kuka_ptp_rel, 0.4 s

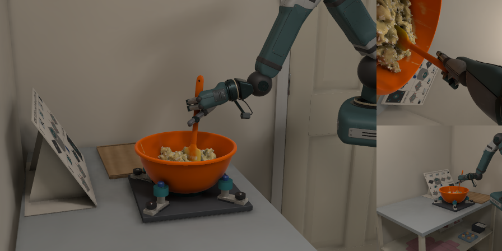R joints -33 28 127 -54 -73, 580 301 241, 94 -8 -32, 12 99 11, 0, tips 64 97 79, 23 47 57, 5 45 53. Torso joints 712. Base. Camera 29 1611 606, 36 -89 -28, -93 -38 0

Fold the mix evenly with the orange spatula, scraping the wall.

PTP_REL {A1 -4.09, A2 1.38, A3 -13.46, A4 16.18, A5 -3.21}
